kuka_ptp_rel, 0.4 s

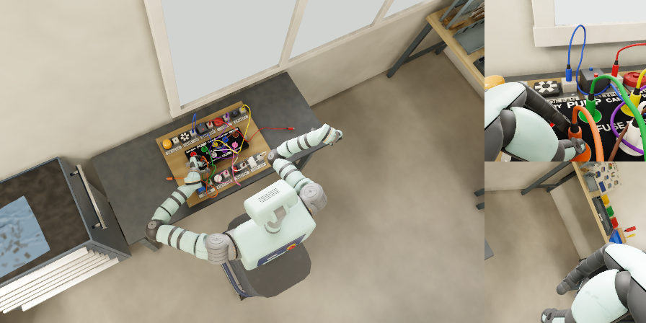R joints 68 5 65 132 -36 -122 8, 269 -520 1059, -25 -4 -97, 17 -99 0, 11, tips 13 23 104, 13 55 105, 5 37 62. L joints 58 57 -68 111 31 -47 131, 539 85 893, 17 -67 -72, -98 -20 -4, 0, tips 14 -31 104, 14 -50 106, 6 -38 52. Torso joints 242. Base. Camera -69 322 2694, 26 -22 -94, -47 -88 7

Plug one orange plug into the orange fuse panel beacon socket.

R: PTP_REL {A1 -0.18, A2 -0.20, A3 0.03, A4 -0.08, A5 0.00, A6 0.16, A7 0.18}
L: PTP_REL {A1 -0.44, A2 -0.41, A3 -0.85, A4 -0.85, A5 -1.77, A6 0.99, A7 0.70}
SET_torso({t1 0.9})
